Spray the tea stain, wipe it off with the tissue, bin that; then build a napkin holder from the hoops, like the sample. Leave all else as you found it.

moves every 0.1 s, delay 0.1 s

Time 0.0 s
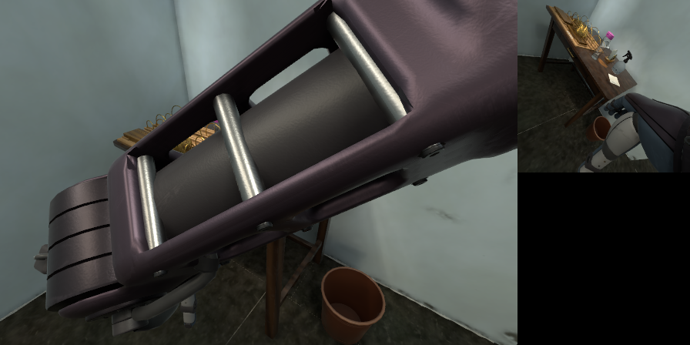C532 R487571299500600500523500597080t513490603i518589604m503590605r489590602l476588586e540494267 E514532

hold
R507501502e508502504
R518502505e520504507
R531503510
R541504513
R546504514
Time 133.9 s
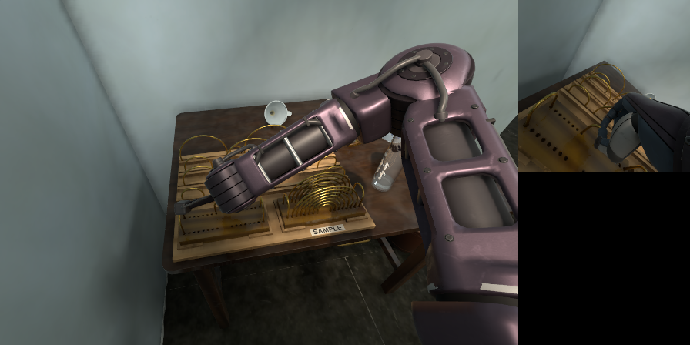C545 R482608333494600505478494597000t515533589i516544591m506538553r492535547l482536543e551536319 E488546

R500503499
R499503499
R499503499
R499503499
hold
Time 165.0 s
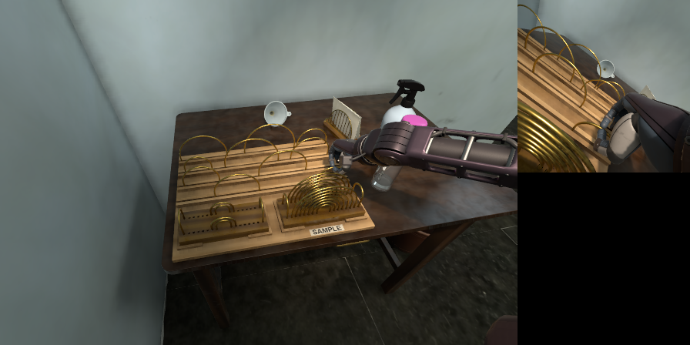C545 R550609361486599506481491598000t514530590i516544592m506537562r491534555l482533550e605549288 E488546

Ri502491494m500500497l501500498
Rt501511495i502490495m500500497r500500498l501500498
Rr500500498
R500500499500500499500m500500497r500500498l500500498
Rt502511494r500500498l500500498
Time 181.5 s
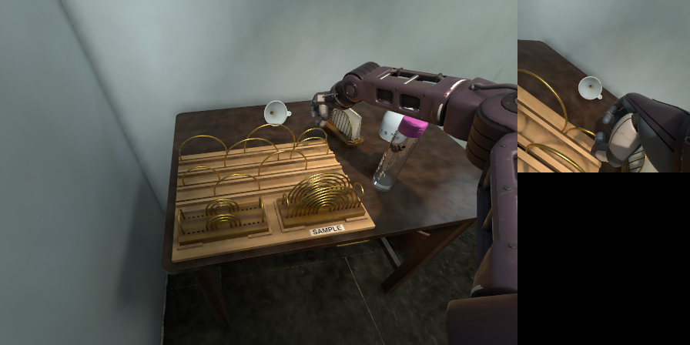C545 R542599396486599506482491598008t515524590i515554591m506536562r492534556l482533550e580544310 E488546

R501509500
R499505499
R499502499
hold
hold
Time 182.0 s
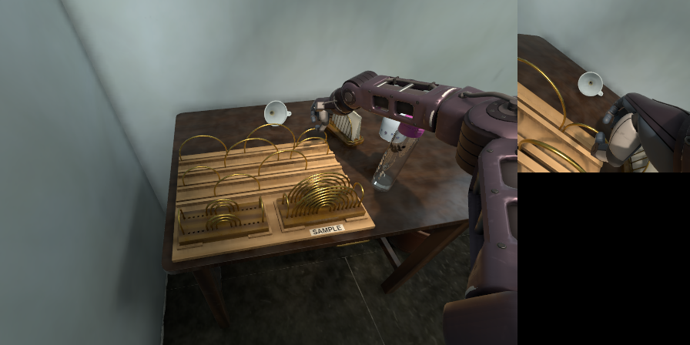C545 R543603398487599507482491598008t515524590i515554591m506536562r492534556l482533550e579548311 E488546

R499505498499500500500
R499510498
R499509499
R499505500t500505500i500496500
hold
R499501498i500496500
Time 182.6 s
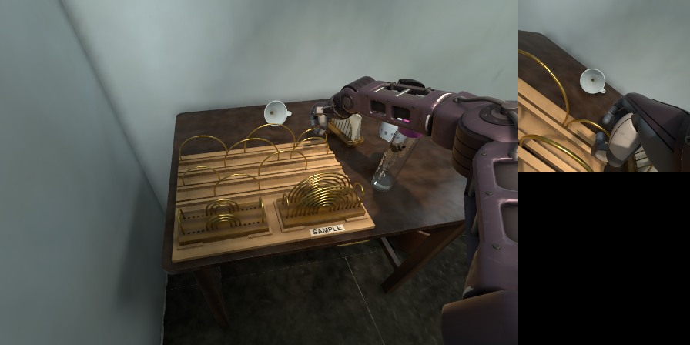C545 R543606397487599506482492598007t515525590i515553591m506536562r492534556l482533550e579549312 E488546

Ri500496500
Ri500496500
Rt500502500i501496500
Rt500503500i501495500
Rt500504500
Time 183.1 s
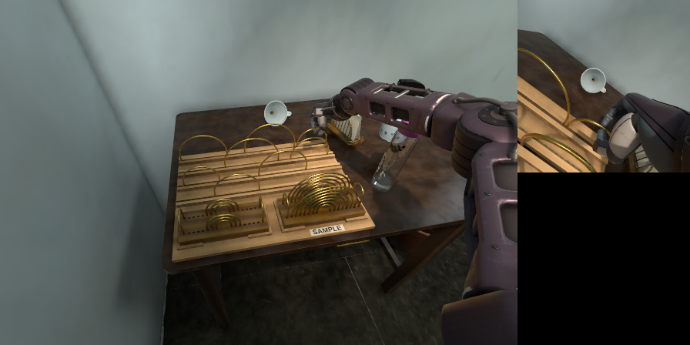C545 R543607397487599506482492598000t515530590i515547591m506536562r492534556l482533550e579550312 E488546

Rt500504500i500496500
Rt500503498i500497498r500500499l500500499
R499499499t501507495i501493495m500500498r500500497l500500498
R499498499t502511493i503490492m500500497
R499494499i502490493l501500498
R499483499i502490494m500500497r500500498l501500498
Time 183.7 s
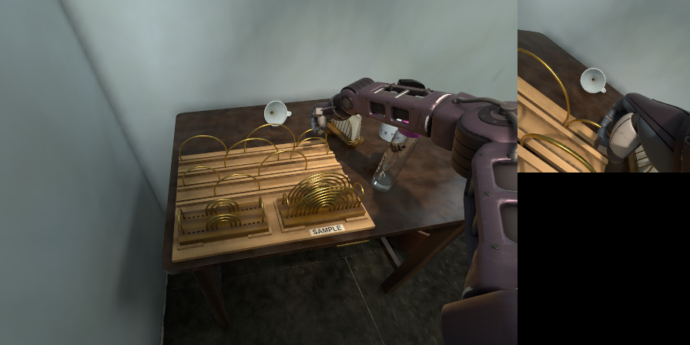C545 R543607397487599506482492598000t515533590i516544591m506536561r492534554l482533548e579550312 E488546

R500471499m500500497r500500498
R500456499r500500498l500500498
R498448498m500500497r500500498l500500498e501476495
R492448491e502473494
R483454483t502511494m500500497r500500498l500500498e504473491
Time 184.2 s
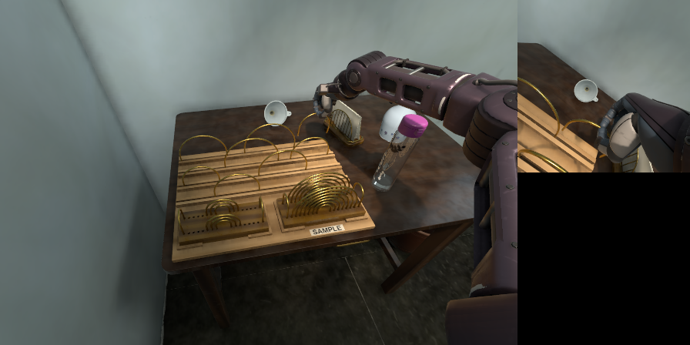C545 R543591397486599506482491598000t515533590i516543591m506536556r492534551l482533546e580543310 E488546

R473471472
R465489464
R461498459m500501499r500501498l500501499
R461500458
R461500458e499488496
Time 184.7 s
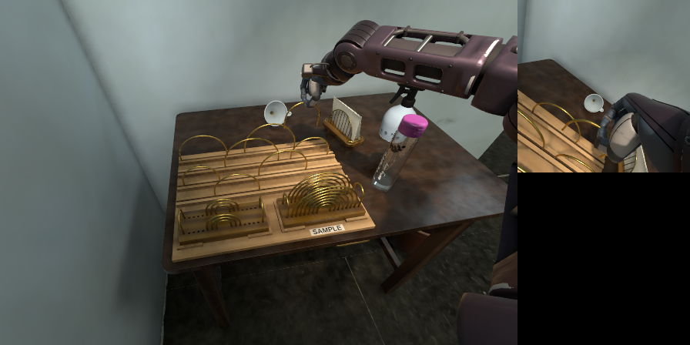C545 R529578383487599506482491598000t515533590i516543591m506537553r492534549l482533544e583532306 E488546

R460501458e494488499
R460501458e491489501
R460501459e487489504
R460501459e483489506
R460500459e479489507
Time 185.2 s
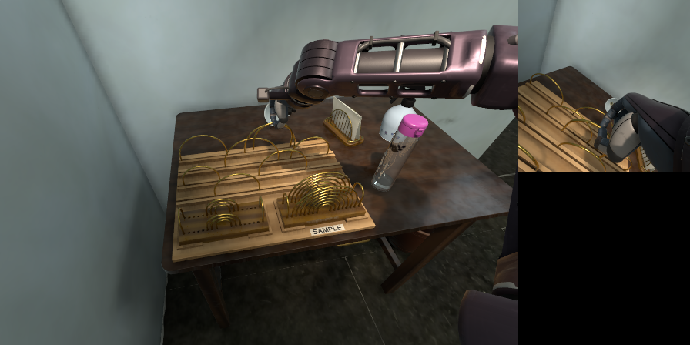C545 R510579362487599507482491598000t515533590i516543591m506537553r492535548l482534543e580526306 E488546

R460500458e475488507
R460501458e471488508
R461504458e466489509
R463509461e464493509
R473525472e469506512
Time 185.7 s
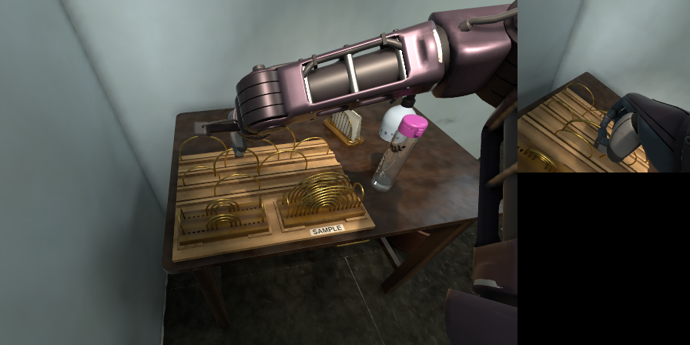C545 R490580341487599507482491598000t515533590i516543591m506537553r492535548l482534543e566520310 E488546

R484539483e476519515
R494540493e486523514
R498531497e493520510
R499519499e496512505
R499510499
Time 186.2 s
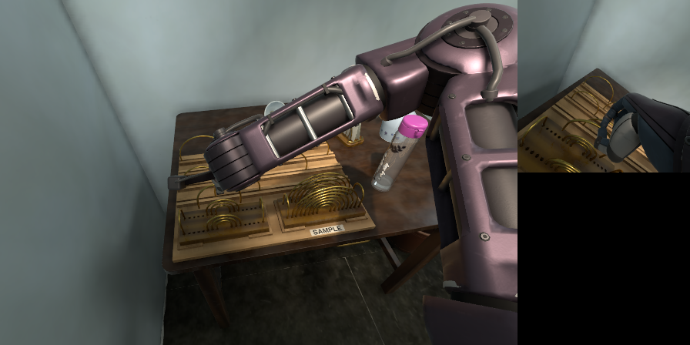C545 R482595333487599506482492598000t515533590i516543591m506537553r492535548l482534543e555527315 E488546

R499504499
hold
hold
hold
R499502499500502497500
R499505499501503495500
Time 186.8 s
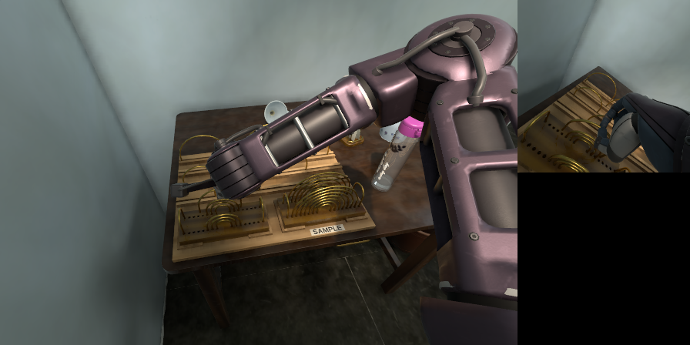C545 R482598333487599506482492598000t515533590i516543591m506537553r492535548l482534543e554529316 E488546

R499506500501502495500
R499505500
R500504499
R500503499
R499503499
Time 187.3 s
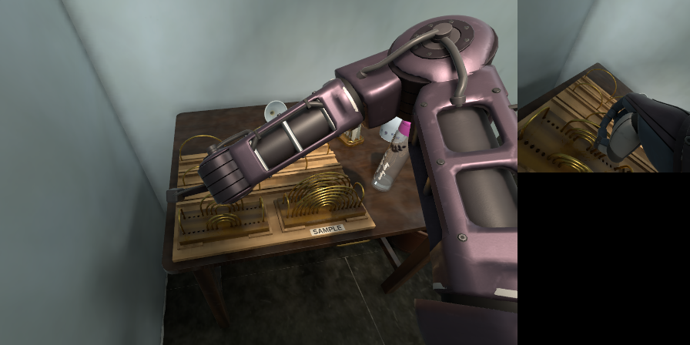C545 R482601333492599507484492598000t515533590i516543591m506537553r492535548l482534543e550529317 E488546

R499503499
hold
hold
hold
R499503499
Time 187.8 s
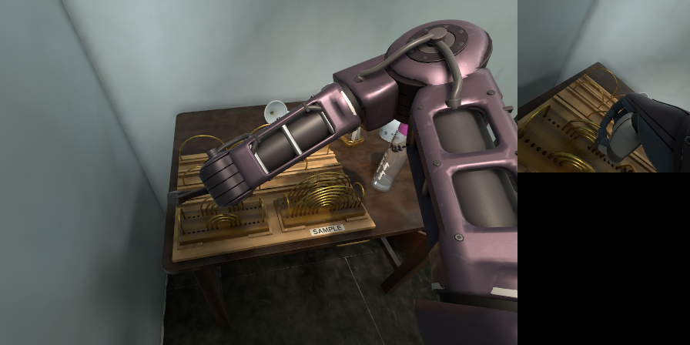C545 R482602333492599507484492598000t515533590i516543591m506537553r492535548l482534543e550530317 E488546

R499506499
R499506499
R499504499t501508496i501492495r500501500l500501500
R499502499t500503499i500497499l500501500
Rt500499500i500501500r500499500l500499500
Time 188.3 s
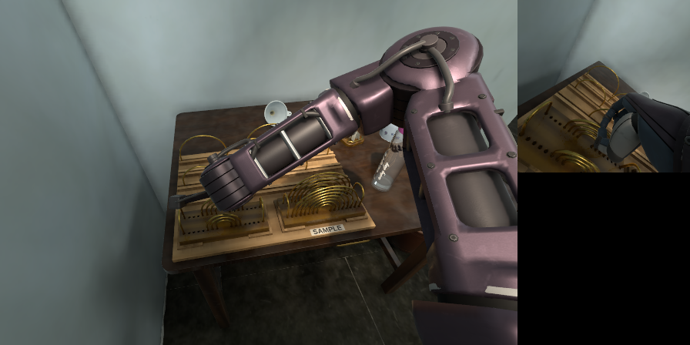C545 R482604333492599507484492598000t515533590i517543591m506537553r492535548l482535543e549532318 E488546

Rt500497500i499503500r500499500l500499500
Rt500495500i499505500
Rt500493500i499509500m500499504r500500502l500500502
Rt500495500i499507500m500500505r500500504l500499503
Rt500498500i499504500m500500505r500499504l501499506
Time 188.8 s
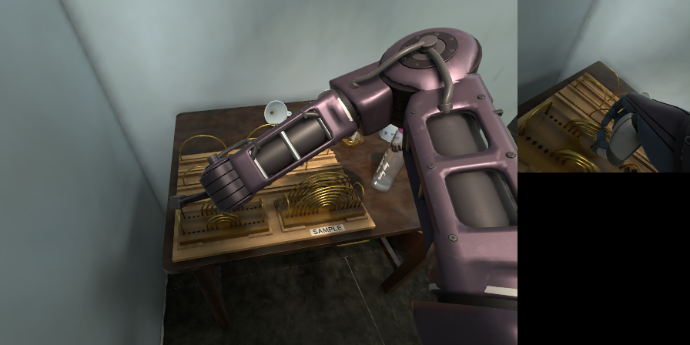C545 R482605333492599507484492598004t515527590i515550591m506537555r492534549l482534544e549532318 E488546

R499498499t500499500i499502500m499500505l501499504
R499489500m499500504r500500502
R496480504m500500504r500500502l500500502
R488481516500500501500i500501500m500500502e498489497
R480489529499499502500r500500502e491497500
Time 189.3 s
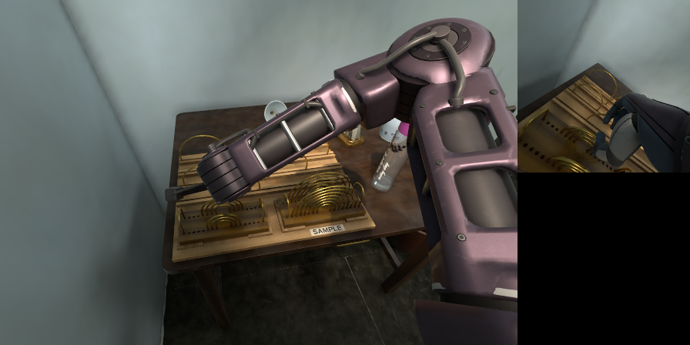C545 R481600334492599507484492598007t515525590i515554591m505537562r492534553l482533549e550530317 E488546

R475495537500499503500e486502502
R474497539500499503500r500500502
R474498538500499503500
R475499535500499503500
R483508524501499502500
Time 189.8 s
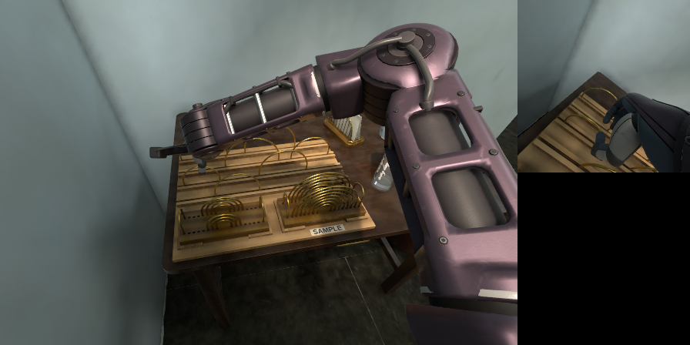C545 R469597353487599505482492598008t515525590i515554591m505537562r492534556l482533550e543531318 E488546

R492515511
R498515502
R499509499
R499504498
R500502499
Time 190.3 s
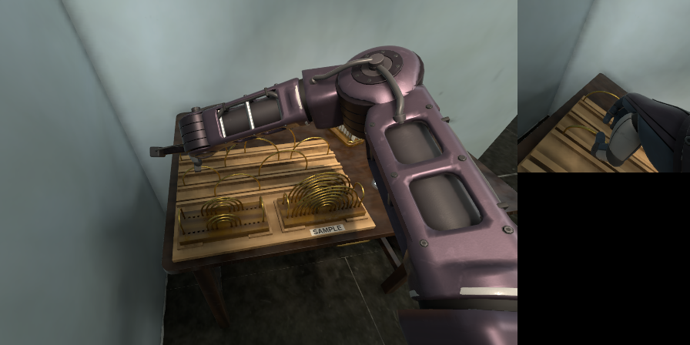C545 R465603358486599506482492598008t515525590i515555591m505537562r492534556l482533550e539537320 E488546

R500501499
hold
hold
hold
R500504498
R501508498500500499500e498501500
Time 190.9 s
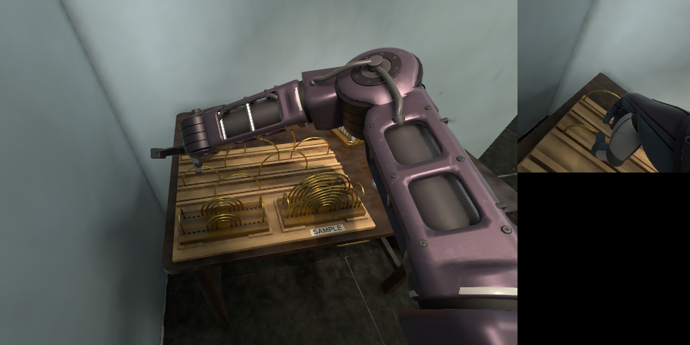C545 R466603358486599506482491598008t515525590i515555591m505537562r492534556l482533550e539538320 E488546

R501508499
R499504499t500504500i500495500
R499502499
R500501499
Ri501495500
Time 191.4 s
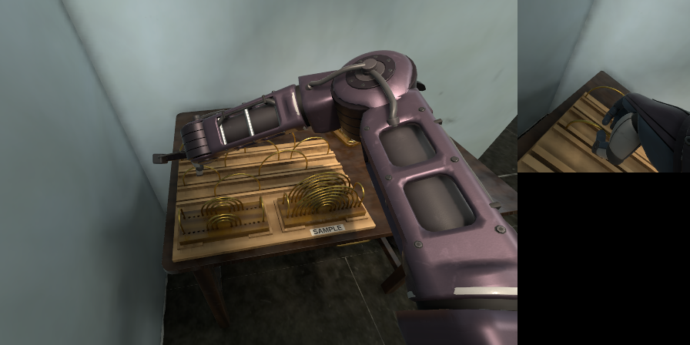C545 R466606358487599506482492598003t515528590i515551592m505537562r492534556l482533550e538539320 E488546

Rt500501500i501495500
Rt500502500i501495500
Rt500503500i500495499
Rt500504500
Rt500504500i500497500
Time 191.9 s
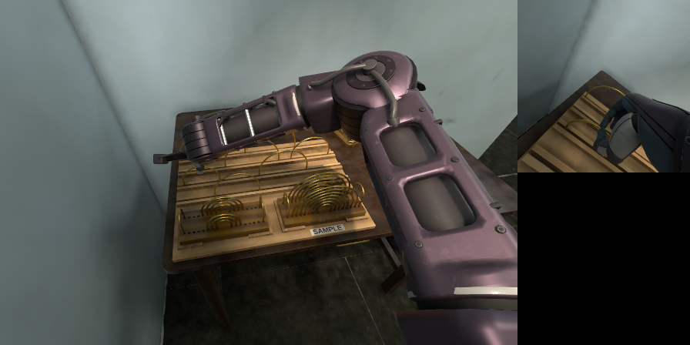C545 R466606358487599506482492598000t515531590i516545592m505537562r492534556l482533550e538539320 E488546

R499500499t501503498i501497498r500500499
Rt501506496i502492495m500500498r500500498l500500498
R499499499t501510493i502489492m500500497r500500497l501500498
R499495499
R499483499t501510495i502490494m500500497r500500498l501500498
R500470499r500500498
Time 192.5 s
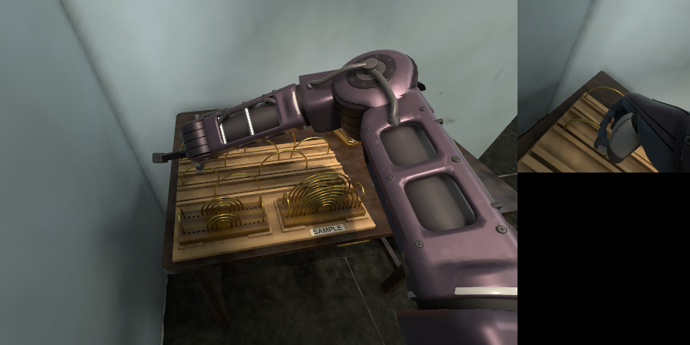C545 R466605358487599506482492598000t515532589i517543591m505537559r492534553l483533548e538538320 E488546

R500455498m500500497r500500498l500500498e506473493
R501448495r500500498l500500498e507467490
R507454482
R516468467t502510494m500500498r499500498l500500498
R523483455
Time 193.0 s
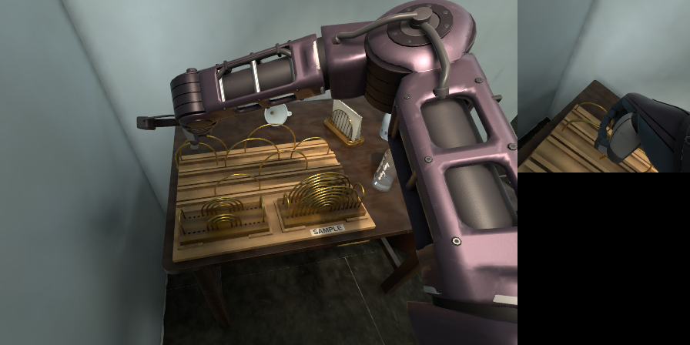C545 R468584353487599506482492598000t515532590i516543591m505537556r492533550l483533545e542526316 E488546

R525495450e525485491
R525502448m500501498r500501498l500501499e522487491
R524506449e515484489
R520520457e505491494
R515533469e497505503
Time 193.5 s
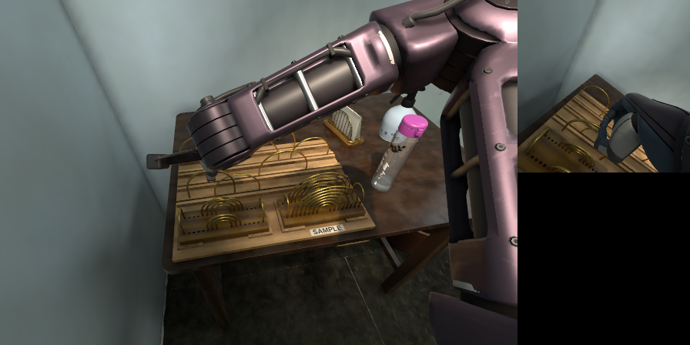C545 R481583329486599507482491598000t515532590i516543591m505538553r492534548l482534544e554517311 E488546

R507536483e493516510
R502531493e493518511
R500520498
R499511499
hold
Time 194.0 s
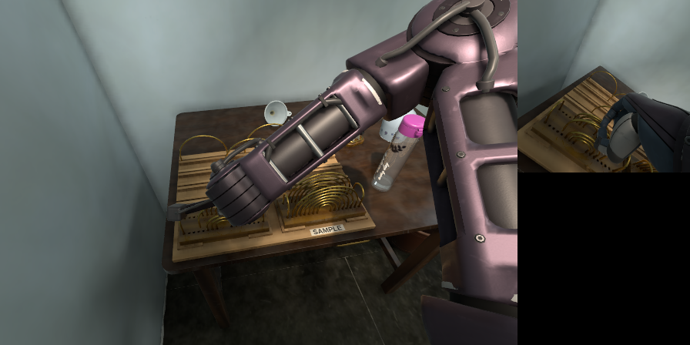C545 R484597323487599506482492598000t515532590i516543591m505538553r492534548l482534544e551523314 E488546

R499502500
hold
hold
hold
R499502500501499498500
R499504500502499497500
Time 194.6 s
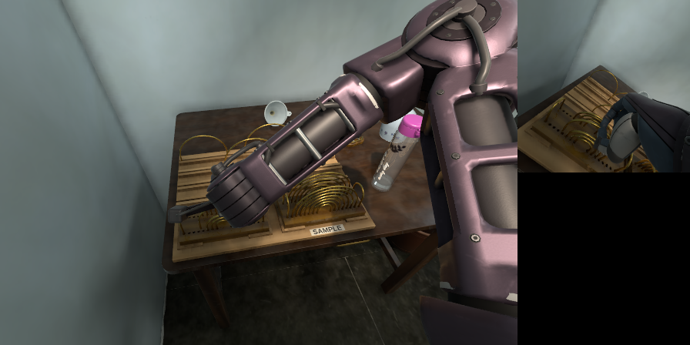C545 R484598323487599506482492598000t515532590i516543591m505538553r492534548l482534544e551524315 E488546

R499506500502499497500
R499505499
R500504499
R500503500
R499503500
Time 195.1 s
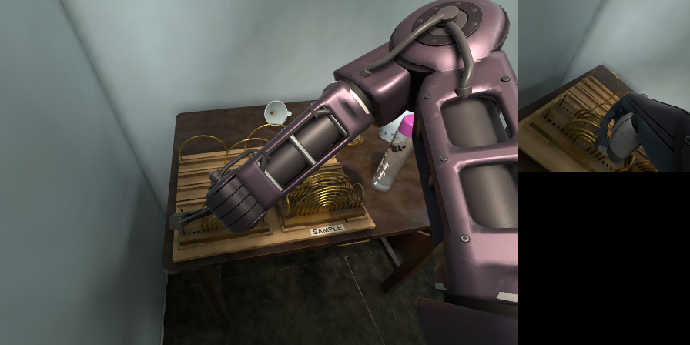C545 R484601323490599508480490597000t515532590i516543591m505538553r492534548l482534544e549525316 E488546

R499503499
hold
hold
hold
R499503499
R499507499
